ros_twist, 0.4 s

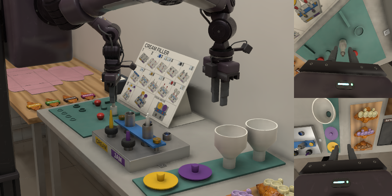R 475 -360 1145, 0 0 -100, 1 -100 0, 28. L 475 352 934, 0 0 -100, -63 -78 0, 34. Base. Camera -366 -1400 1613, 47 82 -33, 87 -50 -1

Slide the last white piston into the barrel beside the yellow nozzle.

right_twist: {linear: {x: 0.000, y: 0.000, z: 0.000}, angular: {x: 0.00, y: 0.00, z: 0.00}}
right_gripper: {position: 0.028}
left_twist: {linear: {x: 0.001, y: 0.002, z: -0.002}, angular: {x: 0.00, y: 0.00, z: 0.00}}
left_gripper: {position: 0.000}
cmd_vel: {linear: {x: 0.000, y: 0.000}, angular: {z: 0.000}}
